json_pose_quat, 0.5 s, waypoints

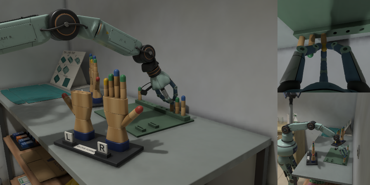R 805 -100 80, 51 -13 -85, 64 72 27, 13, tips 0 -14 146, 13 8 146, -12 7 146. Base. Camera 24 -882 372, 59 78 -22, 79 -61 -3
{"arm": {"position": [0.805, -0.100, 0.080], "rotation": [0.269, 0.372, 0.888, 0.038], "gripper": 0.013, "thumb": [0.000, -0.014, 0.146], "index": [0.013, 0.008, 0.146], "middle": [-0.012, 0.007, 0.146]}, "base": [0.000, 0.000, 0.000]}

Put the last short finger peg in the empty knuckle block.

{"arm": {"position": [0.802, -0.100, 0.105], "rotation": [0.268, 0.371, 0.888, 0.034], "gripper": 0.000, "thumb": [0.000, 0.003, 0.137], "index": [-0.008, -0.004, 0.132], "middle": [0.009, -0.005, 0.132]}, "base": [0.001, 0.000, 0.000]}
